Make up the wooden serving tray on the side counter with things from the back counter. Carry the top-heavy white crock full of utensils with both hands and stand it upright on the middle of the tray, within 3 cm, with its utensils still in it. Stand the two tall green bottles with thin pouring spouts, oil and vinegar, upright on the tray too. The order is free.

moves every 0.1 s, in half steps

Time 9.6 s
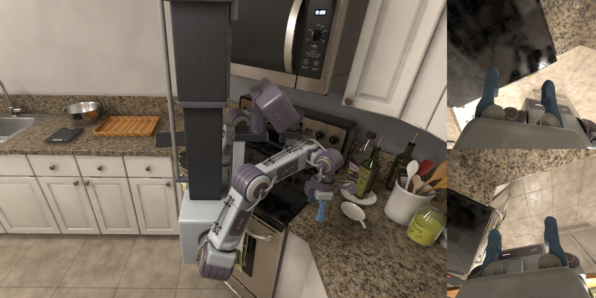C530 R577640394500600500500500400072e522601380 L574640480500600500500500400072e516597475

hold
R503502507501498497500
R508506520505494491500e509496475
R514510540509486484500e517494450
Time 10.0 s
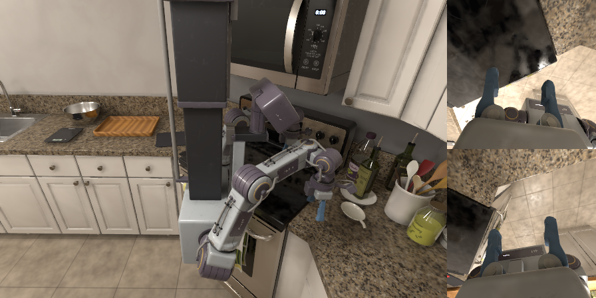C530 R578640396502600501502501400072e522601380 L574640480500600500500500400072e516597475

R518512555512482476500e523494428
R523512568514478471500e524496424
R524510579517476466500e523500428
R527510584518474463500
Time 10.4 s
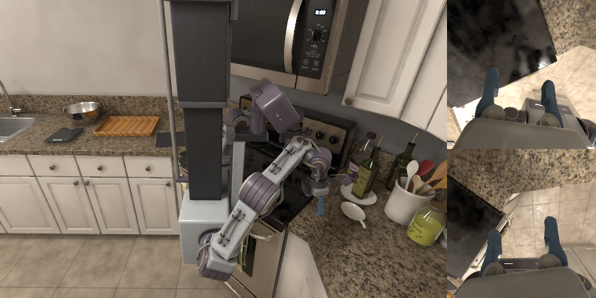C530 R581643406517598508514506401072e526601369 L574640480500600500500500400072e516597475

R526510587520472462500
R526510587520472464500
R525510585520472464500
R525512585520472464500
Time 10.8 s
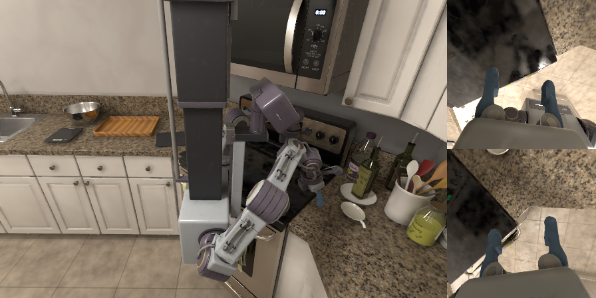C530 R586645420533592522531511406072e530602364 L574640480500600500500500400072e516597475

R525512585520472464500
R525514585520472464500
R525514585518474465500
R523514586518472465500
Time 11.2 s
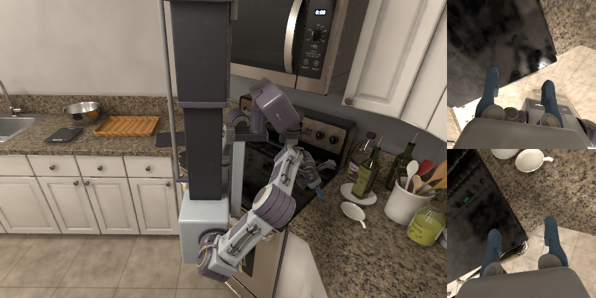C530 R590647433546581536547513412072e534605362 L574640480500600500500500400072e516597475

R522514584518472465500
R522514584518472465500
R522512584518472465500
R522514584518474465500
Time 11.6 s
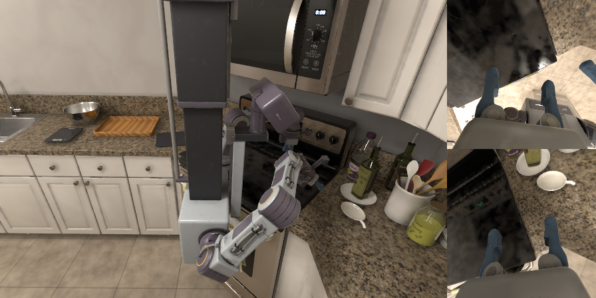C530 R593649446553568551561510422072e538608365 L574640480500600500500500400072e516597474

R522514584518472465500
R521514582518474465500
R521512580518474465500
R520512572515476468500
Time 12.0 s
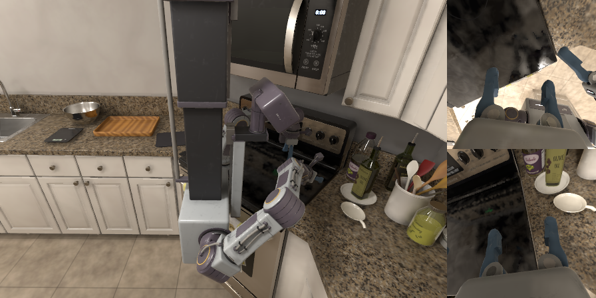C530 R597650459556552564573505432072e543612369 L574640480500600500500500400072e516597474

R515510561513480473500
R511508543510486481500
hold
R502504510502496495500
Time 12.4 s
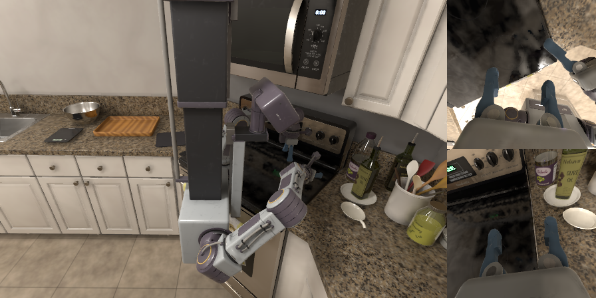C530 R599651466556543571578501438072e546615372 L574640480500600500500500400072e516597474

hold
hold
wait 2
L500502500
L502506499499496503500
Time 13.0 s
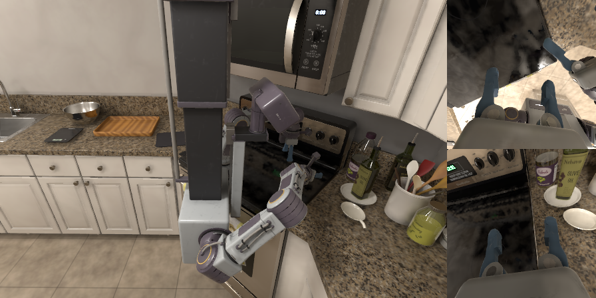C530 R599652466556542571579500438072e546616372 L574640480500600500500500400072e516597474

L504512500500492506500
L504518500500486511500e507502508
L506526500501482514500e510504509
L504534499502478521500e511504511
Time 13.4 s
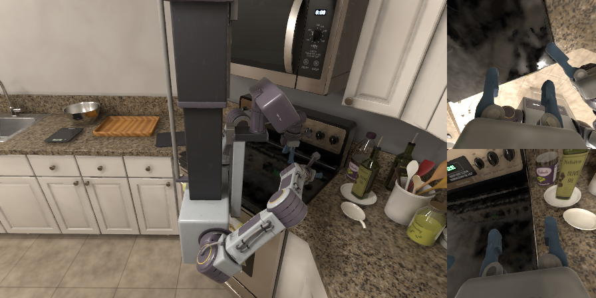C530 R599652466556542571579500438072e546616372 L575643480494600500507500400072e518597476

L499540498501474525500e515506511
L494546496502470532500e518506514
L486550492502466538500e521508515
L476552488504464543500e524510516
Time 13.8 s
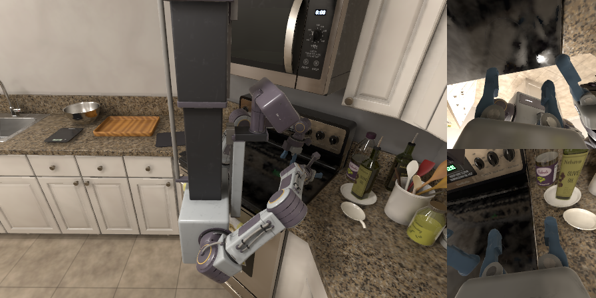C530 R599652466556542571579500438072e546616372 L574651479476597498524504403072e521598478

L466550483505462550500e526512518
L454546477505460556500e527514519
L443540471504458561500e528514521
L435534461503456563500e527516526
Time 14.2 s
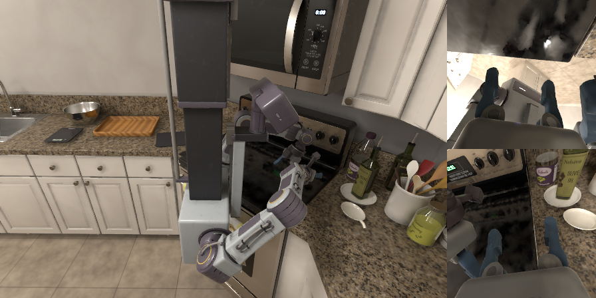C530 R599652466556543571579500438072e546616372 L567658475449586492541516410072e525600481

L435538450491458553500e520518550
L451548440471466524500e505524590
L469556437458476491500e488536627
L479552442454484464500e470548647
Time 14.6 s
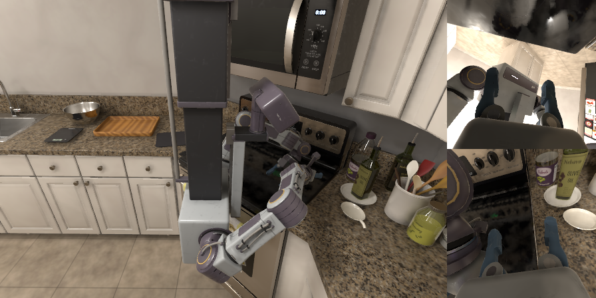C530 R599652466556543571579500438072e546616372 L559666466441575470555509417072e527604492

L485540452460488447500e459564652
L491526467466488436500e451578648
L497514488475488426500e445592640
L506506510484486420500e442604626
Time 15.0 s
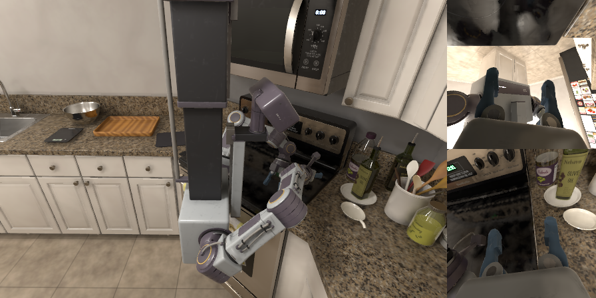C530 R599652466556542571579500438072e546616372 L558670461471583452557475422072e520615516

L512500532494484419500e442612609
L521498552501480416500e443620591
L534494570512480409500e447616572
L554492584527492399500e459594548
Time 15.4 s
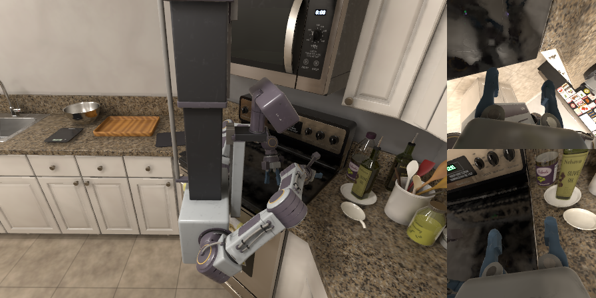C530 R599652466556542571579500438072e546616372 L561670469517586452546450427072e511633532

L571486588549508395500
L578476583566520399500
L573468577576524410500
L561460568576524425500
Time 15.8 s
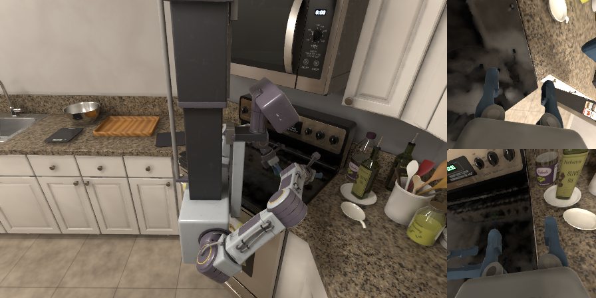C530 R599652466556542571579500438072e546616372 L573666482560576476512461408072e507641536

L549458560572520437500
L537458550562514450500
L528464538551510461500e504500499
L517472526537506473500
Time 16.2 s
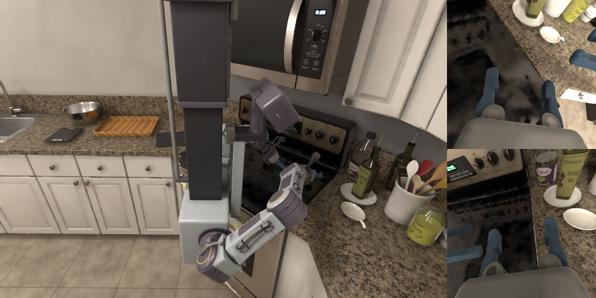C530 R599652466556542571579500438072e546616372 L579660490578562493498493400072e506641536

L510484515524504484500
hold
hold
hold
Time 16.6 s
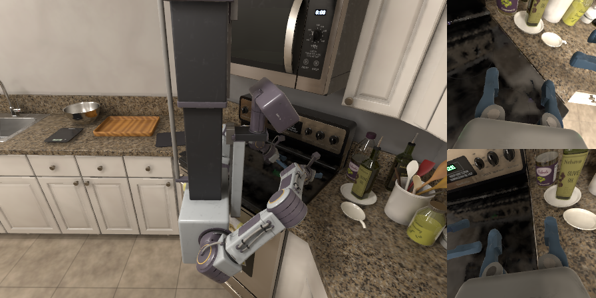C530 R599652466556542571579500438072e546616372 L580659491581559497496500400072e506641536

hold
R500496500 L500496500
R500484500e502486499 L500484500e502484499
R500466500e502468499 L500466500e502466499
R500450500e500450500 L500450500e500448500
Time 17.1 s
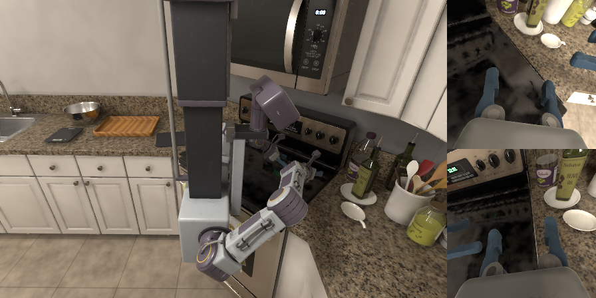C530 R599649466556542571579500438072e546614372 L580655491581559497496500400072e507639536

R503440501e498442501 L500440500e499440498
R500438500e498440501 L500438500e499438498
R500446500e502444499 L500446500e500444500
R500464500e502460499 L500464500
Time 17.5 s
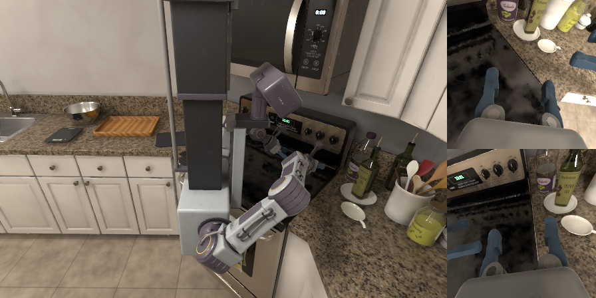C530 R599639466556542571579500438072e546605372 L580646491581559497496500400072e506629535

L500484500
hold
hold
hold
B503503497
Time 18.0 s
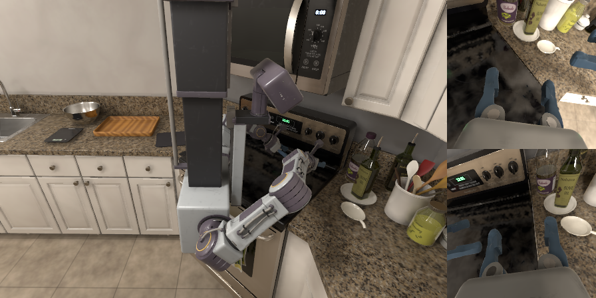C530 R599638466556543571579500438072e546602372 L580645491581559497496500400072e506627536

B511510491
B521519482
B531528473
B539535466
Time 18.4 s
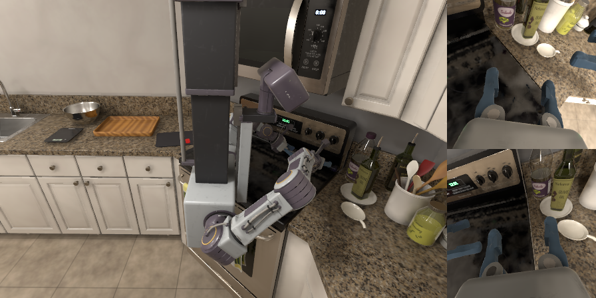C530 R608638468559543569576500435072e551602376 L590645494581559493492500400072e519627541

B545540462
B549542459
B550543457
B549542458
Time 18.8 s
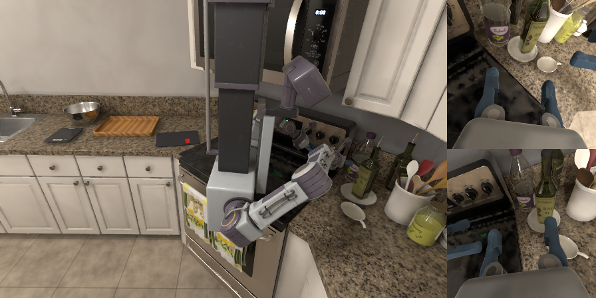C530 R633638470567542561568500426072e566602386 L619645498579559484480500402072e553627554

B545540461
B539535466
B531528473
B522520481
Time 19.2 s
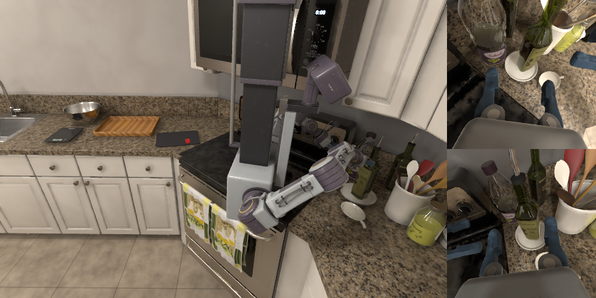C530 R655638470573542554560500420072e580602393 L643645499577559476470500404072e584627561

B512511489
hold
hold
hold
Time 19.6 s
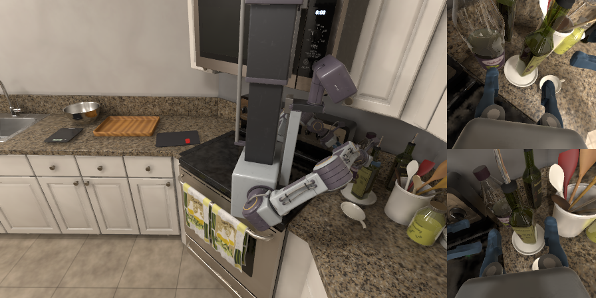C530 R659638470573543553558500419072e582602394 L647645499577559475468500405072e590627562

hold
hold
hold
hold
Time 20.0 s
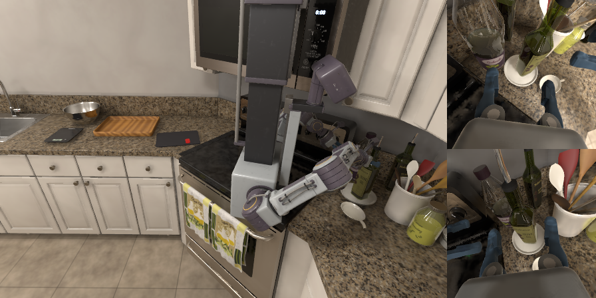C530 R659638470574543553558500419072e582602394 L647645499577559475469500405072e589627562

R513502510500498500489
R526504522500494500500
R543506539500490500500
R556508549500488500500
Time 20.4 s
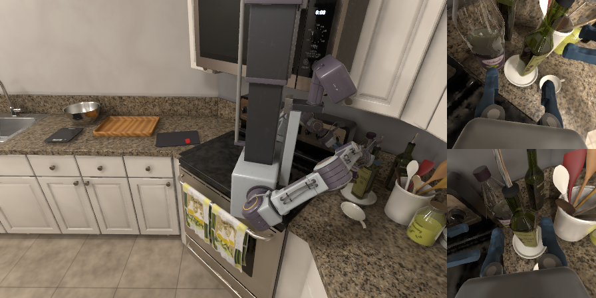C530 R663639473572543555561500421061e584604397 L647645499577559475469500405072e589627562

R563508557500486500500
R566508558500486500460
R559508552501488497460
R549506543501490497460
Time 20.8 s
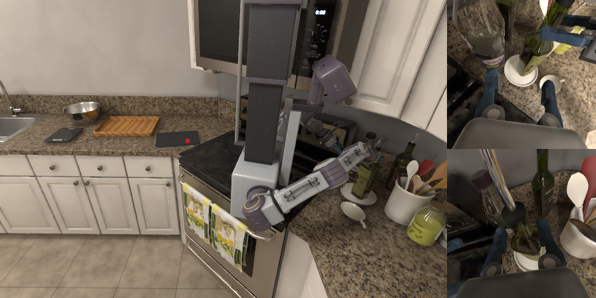C530 R673640482567543560566500425045e589613408 L647645499577559475469500405072e589627562

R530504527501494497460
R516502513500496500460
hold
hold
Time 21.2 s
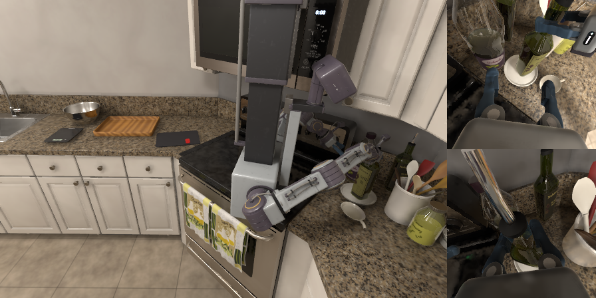C530 R676640484566543562568500427026e590618414 L647645499577559475469500405072e589627562

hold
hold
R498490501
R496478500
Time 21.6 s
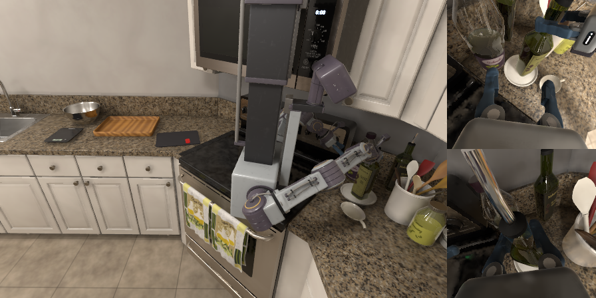C530 R676640485566543562568500427026e590618414 L647645499577559475469500405072e589627562

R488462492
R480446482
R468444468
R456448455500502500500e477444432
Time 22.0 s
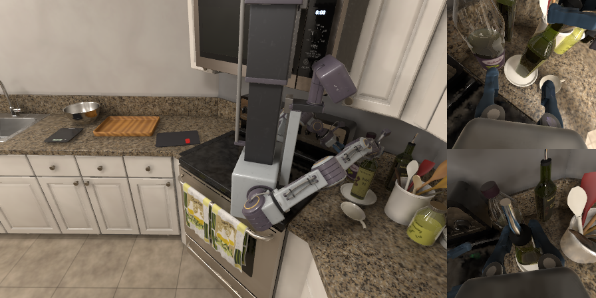C530 R673633482566542562568500427024e588613411 L647645499577559475469500405072e589627562

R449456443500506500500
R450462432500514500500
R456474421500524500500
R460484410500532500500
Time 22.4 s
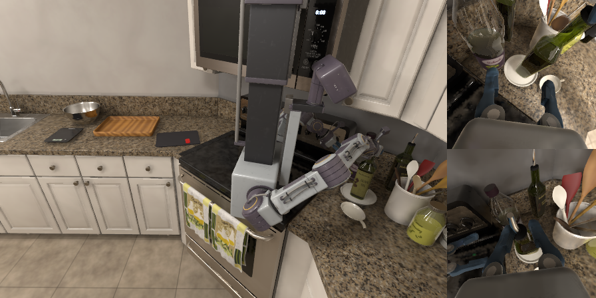C530 R665627471571542556562500421024e583603399 L647645499577559475468500405072e589627562

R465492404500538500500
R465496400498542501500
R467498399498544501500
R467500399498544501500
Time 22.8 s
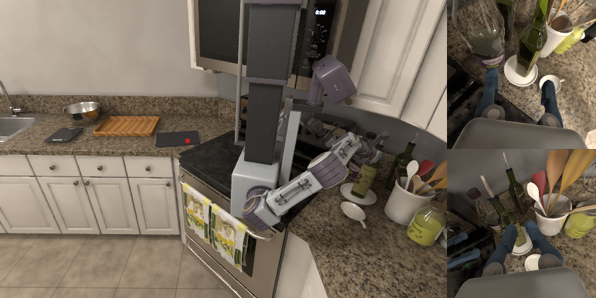C530 R659626455582541539543500410009e576597390 L647645499577559475468500405072e589627562

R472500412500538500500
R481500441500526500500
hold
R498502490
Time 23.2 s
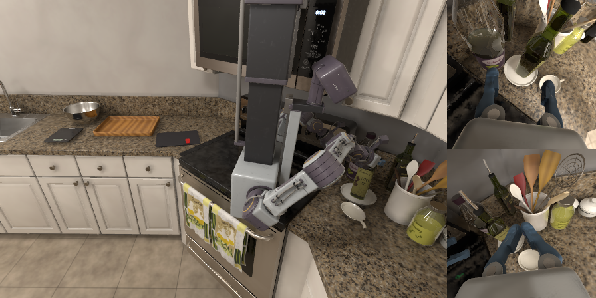C530 R656625446587541528530500405000e571593386 L647645499577559475469500405072e589627562

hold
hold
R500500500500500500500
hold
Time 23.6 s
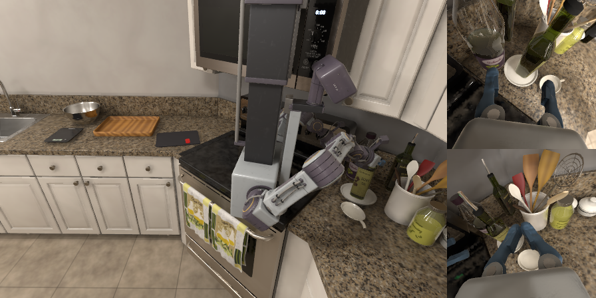C530 R656626446587541527530500405000e571593387 L647645499577559475469500405072e589627562

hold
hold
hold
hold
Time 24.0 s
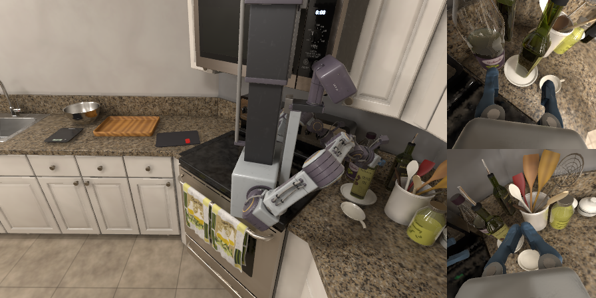C530 R656625446587541527530500405000e571593387 L647645499577559475469500405072e589627562

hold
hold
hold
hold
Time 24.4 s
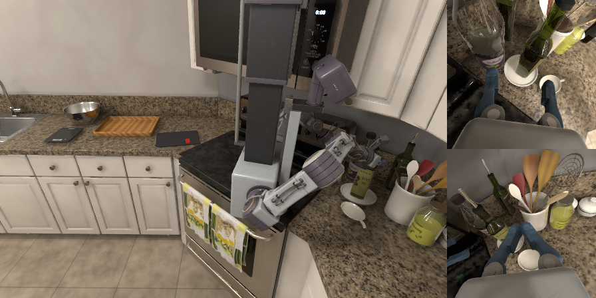C530 R656625446587541527530500405000e571593387 L647645499577559475469500405072e589627562

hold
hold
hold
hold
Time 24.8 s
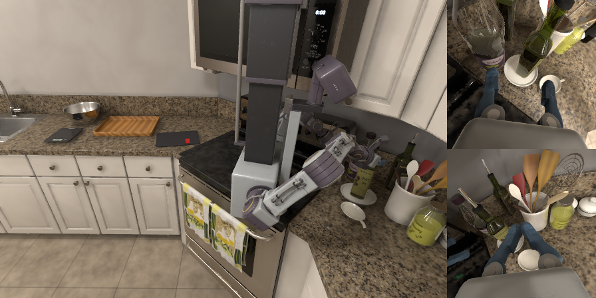C530 R656625446587541527530500405000e571593387 L647645499577559475469500405072e589627562

hold
hold
R501506513500492500540
R501514530500484500540
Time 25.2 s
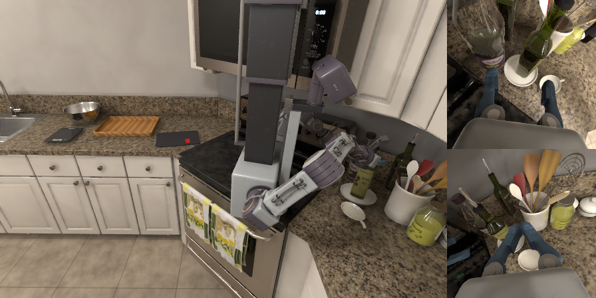C530 R656626447586541529532500405002e571593387 L647645499577559475469500405072e589627562

R502526549500474500540
R503534563500466500540
R503540574500460500540
R505542580500458500540
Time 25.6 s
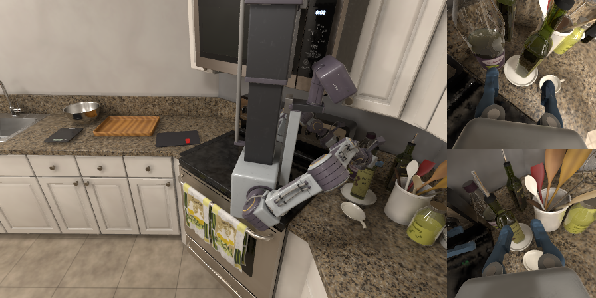C530 R657631457580542544548500412035e575596387 L647645499577559475469500405072e589627562

R506542581500458500540
R509542578501460502532
R511538567500468500500
R514532552500476500500
